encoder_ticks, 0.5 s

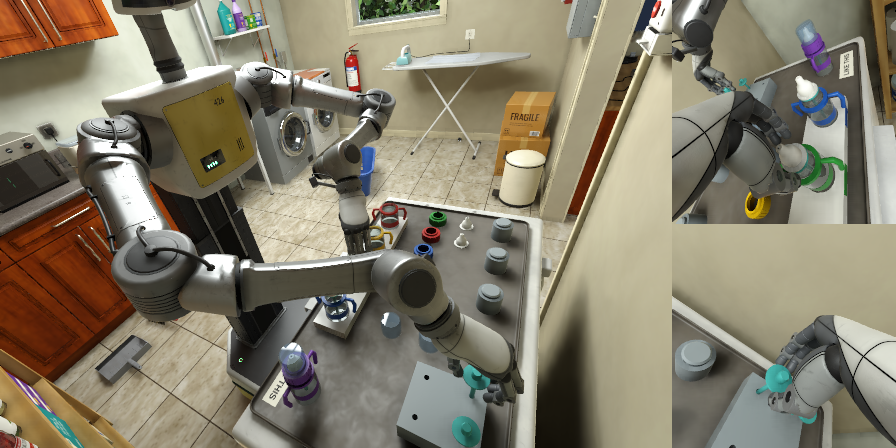R joints 67 40 -73 69 50 -51 53, 847 -218 131, 1 0 -100, 100 3 1, 36, tips 14 24 134, 25 76 136, 6 76 135, -11 71 132. L joints 59 43 -79 126 33 -59 51, 520 -18 134, 3 -2 -100, -60 80 -4, 49, tips 13 -18 134, 25 -83 136, 6 -84 135, -11 -82 132. Torso joints 825. Base. Camera 841 -505 658, -48 64 -60, 85 49 -16
2807,2502,1221,2834,2614,1465,2654,36,14,24,134,25,76,136,6,76,135,-11,71,132,2716,2533,1147,3480,2427,1381,2625,49,13,-18,134,25,-83,136,6,-84,135,-11,-82,132,825,0,0,2048

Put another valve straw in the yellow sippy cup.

2866,2571,1242,3005,2653,1353,2691,21,14,29,133,25,73,135,6,74,135,-11,69,132,2746,2616,1198,3484,2495,1370,2658,48,13,-19,134,25,-82,136,6,-83,135,-11,-83,132,825,0,0,2048
